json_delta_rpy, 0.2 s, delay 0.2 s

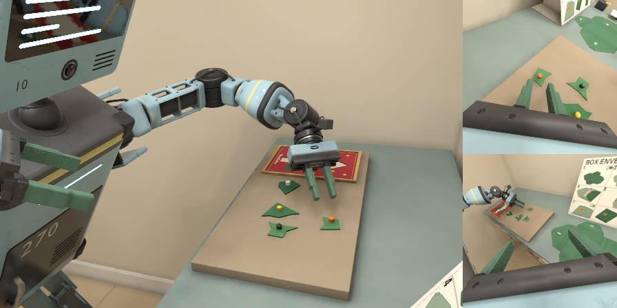R 352 -169 297, 58 64 -50, 73 -68 -3, 110. L 598 298 71, 40 -66 -64, -86 -51 0, 28. Base. Camera 727 -542 522, -35 85 -38, 93 36 -5

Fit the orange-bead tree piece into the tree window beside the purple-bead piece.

{"left": {"position": {"x": 0.5, "y": -0.7, "z": -0.5}, "grip": 0.26}}
